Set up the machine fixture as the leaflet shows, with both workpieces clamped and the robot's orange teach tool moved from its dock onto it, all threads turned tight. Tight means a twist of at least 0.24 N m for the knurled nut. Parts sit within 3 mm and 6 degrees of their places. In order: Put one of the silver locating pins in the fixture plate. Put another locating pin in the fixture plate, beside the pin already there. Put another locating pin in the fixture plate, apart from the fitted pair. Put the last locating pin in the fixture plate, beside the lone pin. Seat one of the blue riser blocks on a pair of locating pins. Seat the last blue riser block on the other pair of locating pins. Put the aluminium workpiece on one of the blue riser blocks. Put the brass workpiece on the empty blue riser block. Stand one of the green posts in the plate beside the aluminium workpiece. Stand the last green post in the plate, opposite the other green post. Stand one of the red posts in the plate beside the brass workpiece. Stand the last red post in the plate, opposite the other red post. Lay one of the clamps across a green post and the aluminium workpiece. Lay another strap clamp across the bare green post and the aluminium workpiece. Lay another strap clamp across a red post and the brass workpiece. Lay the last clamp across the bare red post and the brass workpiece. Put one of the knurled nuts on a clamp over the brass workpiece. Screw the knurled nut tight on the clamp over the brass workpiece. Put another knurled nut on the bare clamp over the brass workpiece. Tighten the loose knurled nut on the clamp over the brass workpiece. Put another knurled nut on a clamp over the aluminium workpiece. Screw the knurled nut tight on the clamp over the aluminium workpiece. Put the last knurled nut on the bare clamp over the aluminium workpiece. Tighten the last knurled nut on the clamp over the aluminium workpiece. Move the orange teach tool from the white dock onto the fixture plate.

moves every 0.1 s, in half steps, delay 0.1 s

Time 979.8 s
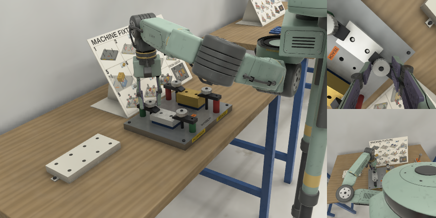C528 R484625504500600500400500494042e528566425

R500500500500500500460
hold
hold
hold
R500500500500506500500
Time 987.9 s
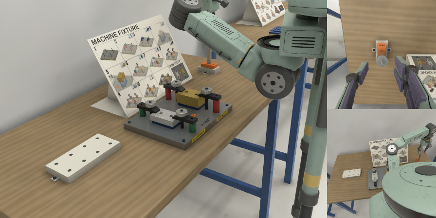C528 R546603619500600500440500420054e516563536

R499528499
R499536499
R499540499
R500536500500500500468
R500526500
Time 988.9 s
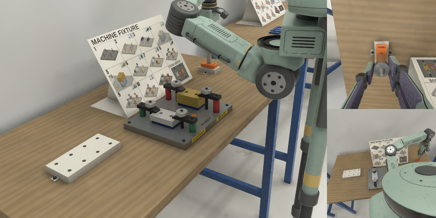C528 R546614619500600500440500420029e513567536

hold
R500500500500500500492
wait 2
R500490500
R500480500
R500466497
R497456491
R491448473
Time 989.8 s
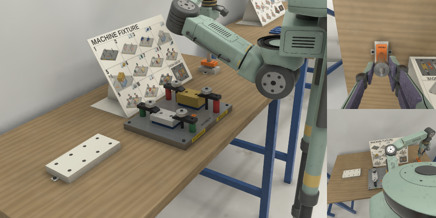C528 R546611619500600500440500420029e514566536

R483448450
R475458424e468488434
R468470406e455506421
R464476396
R461476393
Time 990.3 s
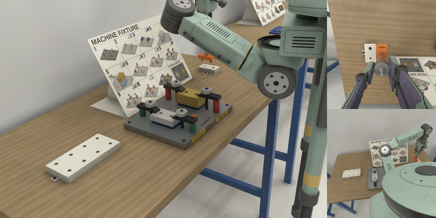C528 R541600604499600501440500420029e508562523

R464478393
R464478393
R463478394
R463478394e491496392
R464478393e497498390
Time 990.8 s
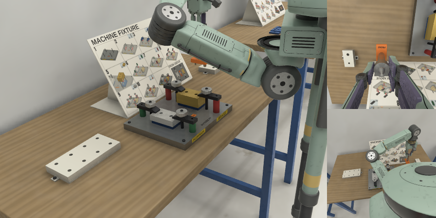C528 R531594577500600501440500420029e500563497

R464478393e501508397
R463478394
R463478394e512512397
R464478393e529496386
R464482393e544488384
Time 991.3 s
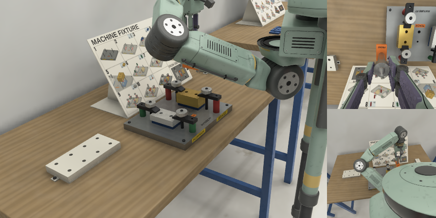C528 R522588549500600501440500420029e501565470

R463488392e555490381
R463500394499498499500e553506391
R465524400e558514395
R471548412e562516402
R477566433e554520421
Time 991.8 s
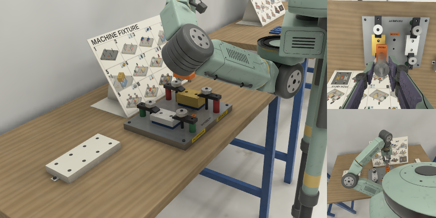C528 R512588522500600500441500419029e514566440

R483574453e535532441
R489570469e528524457
R493554481e528504471
R496536490e520498481
R497524494e509504489
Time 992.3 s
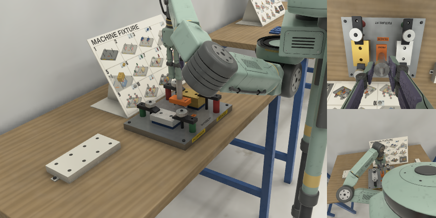C528 R508605510500600500441500419029e524571426

R499510499
hold
hold
hold
R500502500
R500506500
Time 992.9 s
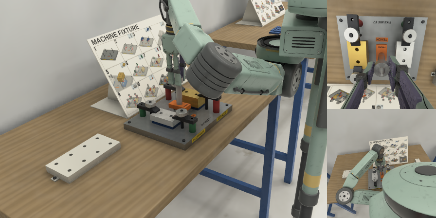C528 R508609510500600500441500419029e525571424

R500510500
R500510500
R500508500
R500508500
R500508500
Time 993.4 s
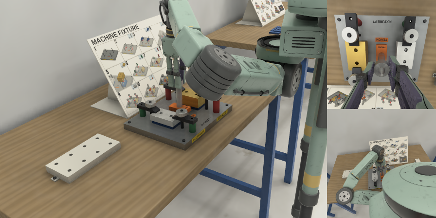C528 R508611510500600500441500419029e525572424

R500508500
R500508500
R500508500
R500508500
R500508500
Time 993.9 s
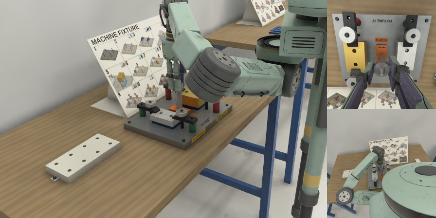C528 R508614510500600500441500419029e524574424

hold
hold
R500498500
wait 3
R500500500500500500517
hold
hold
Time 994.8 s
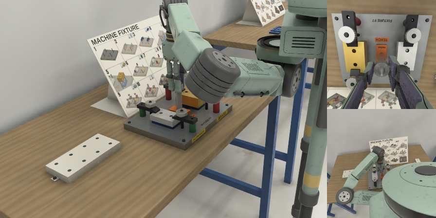C528 R508614510500600500441500419030e524574424

hold
hold
hold
R500498500
R500494500
R500484500
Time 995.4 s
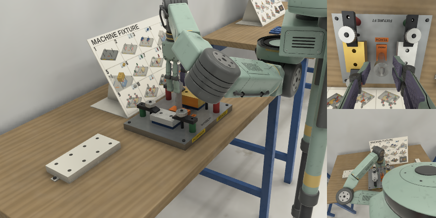C528 R508614510500600500441500419046e524574424

R501466499
R504448499
R510434493
R523428484500500500514e523470495
R540432470e537474484
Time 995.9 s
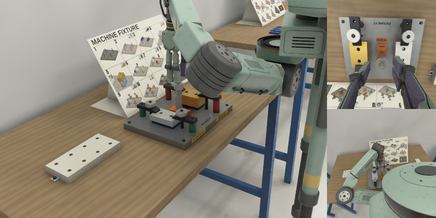C528 R509604509500600500441500419046e525570425

R553440460e543482476
R556450457e542492474
R549462461e536496477
R540472470e529498481
R530480477e521498488
